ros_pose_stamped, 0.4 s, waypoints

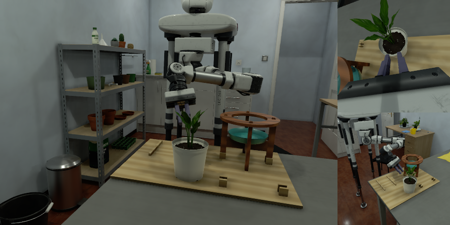R 753 89 181, 62 34 -71, 33 -93 -17, 20. Camera 1553 271 390, -93 -28 -22, -29 96 2
pose: {position: {x: 0.7528, y: 0.0890, z: 0.1810}, orientation: {x: -0.916, y: -0.124, z: -0.354, w: 0.139}}
gripper: {position: 0.0203}

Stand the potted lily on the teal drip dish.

pose: {position: {x: 0.8206, y: 0.0514, z: 0.1703}, orientation: {x: -0.894, y: -0.132, z: -0.392, w: 0.173}}
